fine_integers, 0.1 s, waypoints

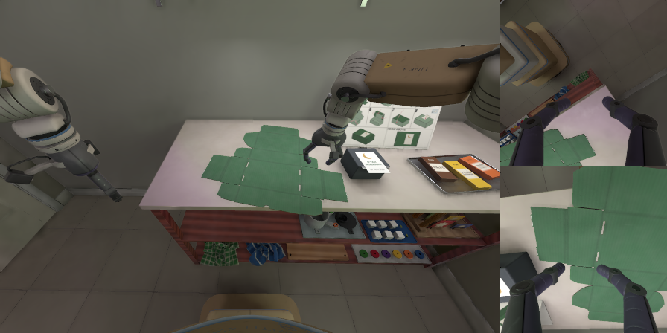R 537 -238 908, 17 -5 -99, 16 99 -2, 49, tips 0 -37 146, 0 28 147. L 353 345 978, 0 0 -100, 56 83 0, 49, tips 0 37 146, 0 -28 147. Base. Head 0 45. Camera 108 1 1313, 70 0 -71, 0 -100 0
53743,-23836,90840,2326,29628,-501,4888,0,-3728,14630,0,2820,14696,35290,34547,97756,9186,30040,-78,4880,0,3745,14621,0,-2795,14682,0,0,0,6,7867

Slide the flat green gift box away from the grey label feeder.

56747,-29835,87840,2497,29363,-512,3416,0,-2779,14434,0,1557,14345,35490,34547,97756,1213,31390,-118,3572,0,2833,14620,0,-1629,14431,-6,78,11,180,7879
